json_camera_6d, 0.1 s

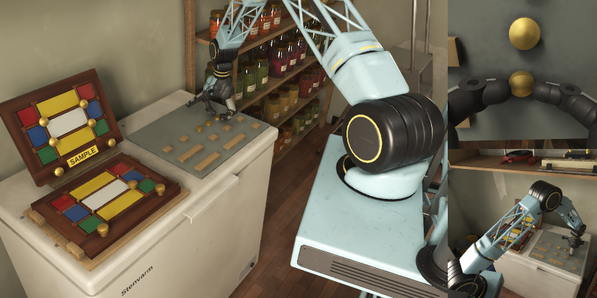R -25 -130 1511, -9 79 61, -79 -43 44, 21, tips 0 -24 159, 30 125 157, 0 20 161, -30 125 157. Base. Camera 1649, 4 -81 -58
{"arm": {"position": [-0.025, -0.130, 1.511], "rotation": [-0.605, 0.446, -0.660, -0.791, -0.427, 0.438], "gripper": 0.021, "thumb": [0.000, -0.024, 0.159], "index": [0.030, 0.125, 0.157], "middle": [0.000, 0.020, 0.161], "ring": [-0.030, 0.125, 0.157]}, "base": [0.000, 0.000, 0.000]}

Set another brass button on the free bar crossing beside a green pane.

{"arm": {"position": [-0.024, -0.132, 1.510], "rotation": [-0.605, 0.445, -0.660, -0.791, -0.433, 0.433], "gripper": 0.006, "thumb": [0.000, -0.023, 0.157], "index": [0.030, 0.120, 0.161], "middle": [0.000, 0.015, 0.158], "ring": [-0.030, 0.120, 0.162]}, "base": [0.000, 0.000, 0.000]}
